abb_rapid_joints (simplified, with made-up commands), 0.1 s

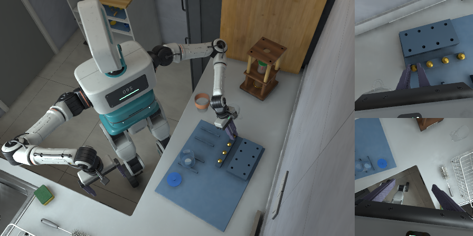R joints 121 55 -102 104 110 -98 49, 429 -272 1095, 0 0 -100, 0 -100 0, 128. L joints 30 73 -52 116 -136 67 -114, 449 394 816, 39 14 -91, 33 -95 0, 21. Torso joints 382. Base. Camera 981 -167 2198, -49 23 -84, 55 83 -10
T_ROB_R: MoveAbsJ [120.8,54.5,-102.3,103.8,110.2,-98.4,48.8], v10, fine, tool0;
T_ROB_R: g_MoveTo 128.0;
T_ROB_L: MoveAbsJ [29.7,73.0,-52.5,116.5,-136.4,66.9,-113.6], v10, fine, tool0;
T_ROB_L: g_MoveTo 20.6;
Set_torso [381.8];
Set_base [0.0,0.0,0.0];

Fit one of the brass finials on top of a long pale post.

T_ROB_L: MoveAbsJ [31.8,74.9,-50.8,118.8,-133.0,69.4,-114.5], v200, fine, tool0;
T_ROB_L: g_MoveTo 0.0;
